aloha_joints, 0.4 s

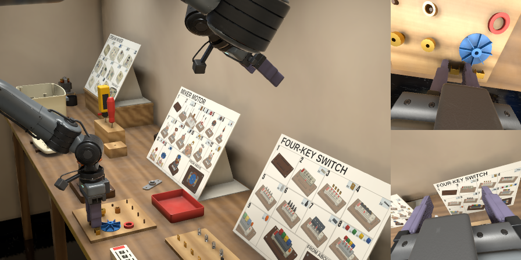R joints 28 62 -46 132 -56 -71 136, 471 -281 477, 74 -16 -65, -28 -95 -9, 94. L joints -10 9 -34 70 -2 -57 22, 243 120 29, 0 0 -100, -26 -97 0, 29. Torso joints 754. Base. Camera -417 -1061 720, 63 72 -31, 75 -66 0
[-0.178, 0.154, -0.591, 1.228, -0.040, -0.996, 0.380, 0.31, 0.490, 1.074, -0.801, 2.310, -0.975, -1.244, 2.378, 1.00, 0.754, 0.000, 0.000, 0.000]

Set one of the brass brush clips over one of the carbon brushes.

[-0.180, 0.155, -0.591, 1.232, -0.040, -0.996, 0.381, 0.08, 0.490, 1.074, -0.801, 2.311, -0.975, -1.244, 2.378, 1.00, 0.754, 0.000, 0.000, 0.000]
